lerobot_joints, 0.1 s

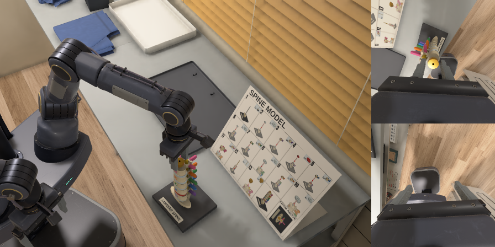R joints -20 8 3 104 -19 77 30, 369 -152 1042, 0 0 -100, 0 -100 0, 110. L joints -36 41 -49 66 10 83 171, 548 199 1042, 0 0 -100, -6 -100 0, 38. Torso joints 466. Base. Camera 918 -346 1981, -35 55 -76, 85 53 -1
{"right_j1.pos": -20.3, "right_j2.pos": 7.9, "right_j3.pos": 3.3, "right_j4.pos": 104.4, "right_j5.pos": -19.3, "right_j6.pos": 76.9, "right_j7.pos": 29.5, "right_grip.pos": 100, "left_j1.pos": -36.2, "left_j2.pos": 40.5, "left_j3.pos": -49.3, "left_j4.pos": 65.8, "left_j5.pos": 9.7, "left_j6.pos": 83.1, "left_j7.pos": 170.6, "left_grip.pos": 35, "t1.pos": 466.3, "forward.pos": 0.0, "left.pos": 0.0, "turn_left.pos": 0.0}

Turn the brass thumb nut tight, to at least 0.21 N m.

{"right_j1.pos": -20.3, "right_j2.pos": 7.8, "right_j3.pos": 3.3, "right_j4.pos": 104.3, "right_j5.pos": -19.3, "right_j6.pos": 76.9, "right_j7.pos": 29.5, "right_grip.pos": 100, "left_j1.pos": -42.3, "left_j2.pos": 47.4, "left_j3.pos": -67.0, "left_j4.pos": 65.9, "left_j5.pos": 23.3, "left_j6.pos": 85.6, "left_j7.pos": 173.2, "left_grip.pos": 35, "t1.pos": 465.9, "forward.pos": 0.0, "left.pos": 0.0, "turn_left.pos": 0.0}
